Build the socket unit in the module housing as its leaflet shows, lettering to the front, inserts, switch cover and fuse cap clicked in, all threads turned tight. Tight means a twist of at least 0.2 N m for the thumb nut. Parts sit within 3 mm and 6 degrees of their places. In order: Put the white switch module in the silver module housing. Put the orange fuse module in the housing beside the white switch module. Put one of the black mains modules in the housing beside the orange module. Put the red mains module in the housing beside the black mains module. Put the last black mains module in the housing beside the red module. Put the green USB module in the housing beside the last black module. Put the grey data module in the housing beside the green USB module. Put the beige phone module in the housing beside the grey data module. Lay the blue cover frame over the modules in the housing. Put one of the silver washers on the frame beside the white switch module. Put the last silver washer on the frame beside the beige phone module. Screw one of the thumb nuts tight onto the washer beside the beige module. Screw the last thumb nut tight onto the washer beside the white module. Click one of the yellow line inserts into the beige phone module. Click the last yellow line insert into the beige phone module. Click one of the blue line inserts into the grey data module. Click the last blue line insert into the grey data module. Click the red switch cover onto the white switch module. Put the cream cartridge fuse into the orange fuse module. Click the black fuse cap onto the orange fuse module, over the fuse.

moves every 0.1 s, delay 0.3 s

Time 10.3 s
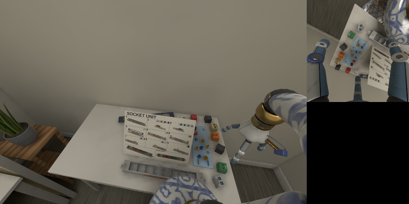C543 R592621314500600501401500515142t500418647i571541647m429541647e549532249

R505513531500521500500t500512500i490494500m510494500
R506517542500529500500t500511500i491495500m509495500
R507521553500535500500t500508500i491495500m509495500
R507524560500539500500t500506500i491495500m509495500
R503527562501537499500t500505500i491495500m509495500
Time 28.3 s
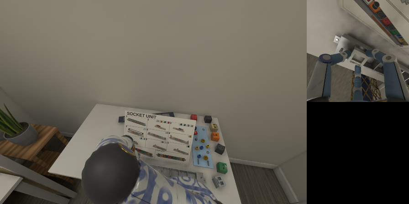C543 R471688317501600501599499485044t500472646i527515647m473515647e483560269

Rt500499500i501500500m499500500
Rt500499500i501501500m499501500
Rt500498500i501501500m499501500
Rt500498500i502502500m498502500
Rt500497500i502502500m498502500
hold
R500499500t500498500m501500500
R500497500t500498500i500499500m501499500
R500495500
R500492500
R500489500
R501492500
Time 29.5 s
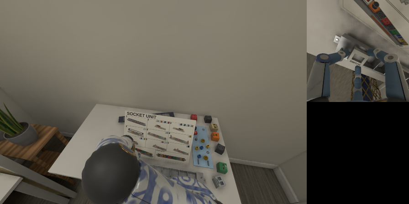C543 R471687317501600501599499485052t500467646i530517647m471517647e483559268

hold
hold
hold
hold
R504493500t500497500i502501500m497501500
R511484501500499500500t500495500i503502500m496502500
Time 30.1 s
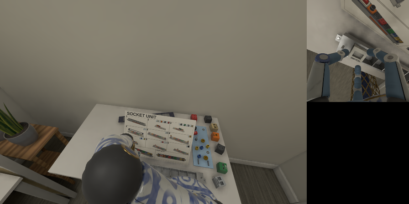C543 R471684317501600501599499485052t500467646i530517647m471517647e485558267

R524475502500498500500t500496500e520481494
R536468503500498500500e529475493
R546463503500497500500e538471493
R553459503499496500500
R555458504499496499500
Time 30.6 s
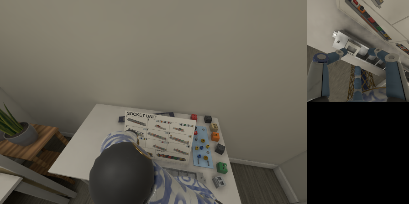C543 R478676318500600501599500487059t500462646i532518647m468518647e490553265

R554459505500496499500
R547466504500497498500
R539472503499497498500
R536474503499496498500
R544473507500494498500e593499508
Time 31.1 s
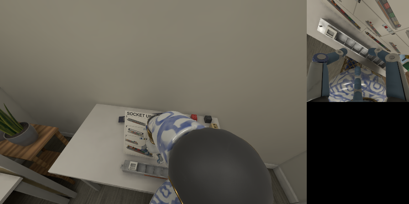C543 R506654320498600501600502494060t500462646i533519647m467519647e518537261

R556472513500491499500e587508501
R562474518501487499500e564512493
R563481521500484498500e545512495
R563489525500480498500e537513503
R563497530500477498500e538517510
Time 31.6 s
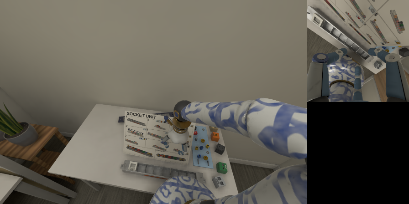C543 R531639324498600501600502506060t500462646i533519647m467519647e560534262

R562504533500475498500e540523518
R560511535500472498500e542529522
R558516536501471498500e541533525
R557518537501471499500
R557519537501470499500
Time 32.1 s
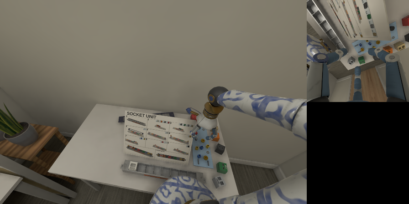C543 R565637340499600500589501546060t500462646i533519647m467519647e585544266

R556520537501470498500
R556522537501471498500
R553527535501473498500
R542540528501478498500
R528554519501485499500
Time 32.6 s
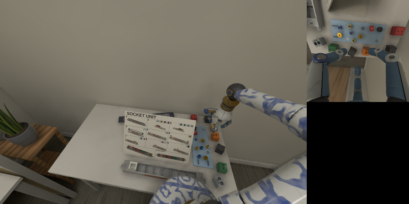C543 R595647359499600500551501586060t500462646i533519647m467519647e605565280

R514558510501493499500
R505555503
R501541500
R500526500
R500513500501500499500
